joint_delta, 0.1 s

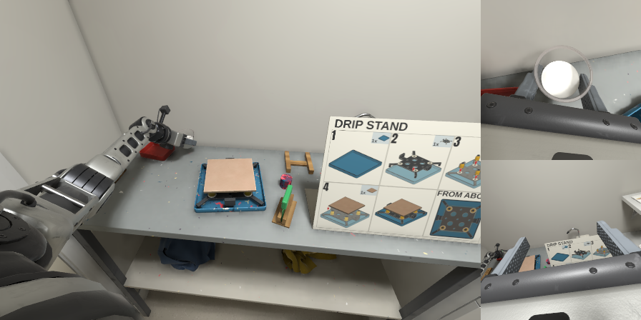R joints 102 61 -37 123 -97 76 39, 397 -179 585, 86 48 -19, 49 -87 0, 110. L joints 34 48 -5 43 -106 44 -44, 583 606 54, 79 3 -62, 4 -100 0, 58. Torso joints 464. Base. Head 33 38. Camera 112 47 500, 66 43 -61, 55 -84 0

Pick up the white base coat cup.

R500501501501501500500500 L497509494530494514525497 B500500500 E499499
